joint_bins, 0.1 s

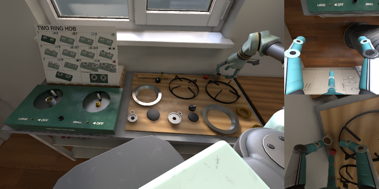R joints 77 87 -83 67 -113 76 28, 417 -738 91, 30 -16 -94, -34 90 -26, 48, tips 0 -32 147, 28 16 147, -28 16 146. L joints 125 64 -104 106 -117 129 -94, 420 369 286, 0 0 -100, 0 -100 0, 142, tips 0 82 147, 71 -41 147, -71 -41 147. Torso joints 307. Base. Head -25 49. Camera 95 -34 559, 59 -28 -75, -43 -90 0

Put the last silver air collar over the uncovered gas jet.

128 121 128 116 130 127 123 85 128 128 128 128 128 128 128 128 128 128 128 128 128 128 128 128 255 128 128 128 128 128 128 128 128 128 128 128 128 128 128 128
